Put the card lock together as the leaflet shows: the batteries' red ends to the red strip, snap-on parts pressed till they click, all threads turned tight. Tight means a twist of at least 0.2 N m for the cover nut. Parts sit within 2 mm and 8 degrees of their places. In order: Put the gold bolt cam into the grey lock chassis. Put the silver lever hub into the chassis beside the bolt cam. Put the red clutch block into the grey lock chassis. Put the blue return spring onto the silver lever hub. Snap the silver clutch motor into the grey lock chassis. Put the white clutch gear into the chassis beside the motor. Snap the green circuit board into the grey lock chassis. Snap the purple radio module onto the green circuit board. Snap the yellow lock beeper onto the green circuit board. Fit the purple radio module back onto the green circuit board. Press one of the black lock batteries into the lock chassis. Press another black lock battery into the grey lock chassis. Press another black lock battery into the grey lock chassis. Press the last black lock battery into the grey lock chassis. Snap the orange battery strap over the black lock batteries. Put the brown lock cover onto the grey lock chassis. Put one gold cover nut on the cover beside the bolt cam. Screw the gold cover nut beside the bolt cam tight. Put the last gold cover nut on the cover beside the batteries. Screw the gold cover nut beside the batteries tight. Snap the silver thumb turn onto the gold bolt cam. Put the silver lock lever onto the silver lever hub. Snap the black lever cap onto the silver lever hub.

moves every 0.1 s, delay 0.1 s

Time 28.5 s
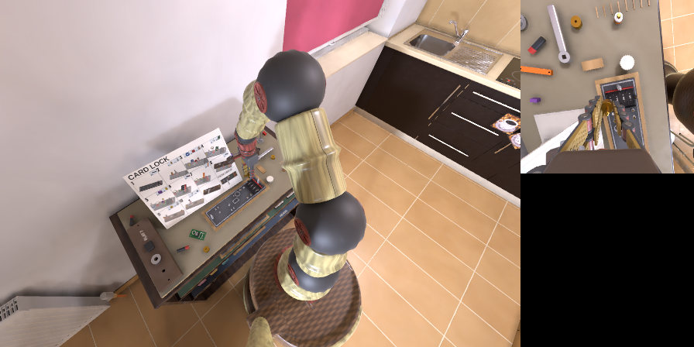C558 R488699379500600501552501414022e515546322

R473496464499520501500
R472497464499520501500
R471497466499520501500
R471498466499520501500
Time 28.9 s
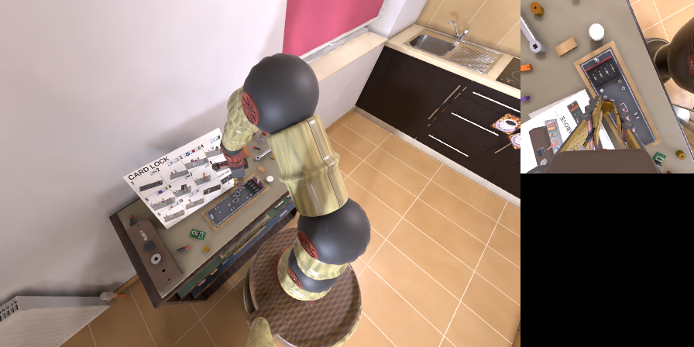C558 R476698364500600501526501403022e511544314

R471498466500520501500
R471499465500520500500
R472501465499520500500
R472504467499520501500
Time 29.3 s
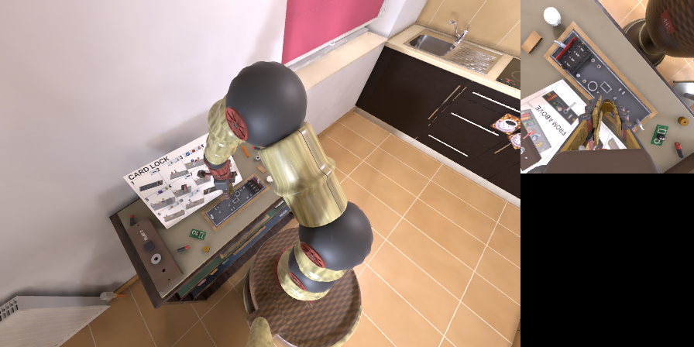C558 R465698351501600501498501400022e506542308

R474511470499520501500
R479518474499519501500
R487520484500513501500
R495517494500507501500
